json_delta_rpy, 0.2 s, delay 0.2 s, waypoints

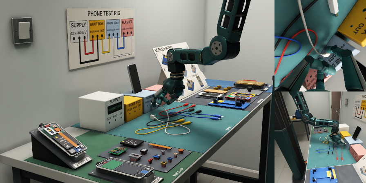R 478 -87 33, 58 5 -81, 81 7 59, 37, tips 0 30 107, 22 13 153, -22 13 153. Base. Camera -381 1265 454, 57 -79 -22, -81 -59 -1

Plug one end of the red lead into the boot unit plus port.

{"arm": {"position": {"x": -2.0, "y": -0.2, "z": 15.6}, "rotation": {"roll": -0.3, "pitch": 0.8, "yaw": -0.3}, "thumb": {"thumb_x": 0.0, "thumb_y": -0.2, "thumb_z": -0.2}, "index": {"index_x": -0.1, "index_y": -0.1, "index_z": 0.1}, "middle": {"middle_x": -0.7, "middle_y": 0.4, "middle_z": 0.2}}, "base": {"forward": -0.2, "left": 0.0, "turn_left": 0.0}}
